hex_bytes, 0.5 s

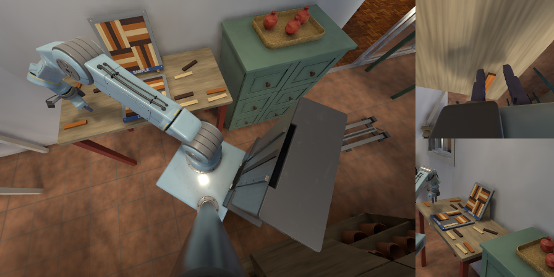R -631 607 422, 0 100 0, 74 0 -67, 30. Camera 685, 0 93 37, 100 0 0

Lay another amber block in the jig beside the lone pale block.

45074D8FB81180BCB8955
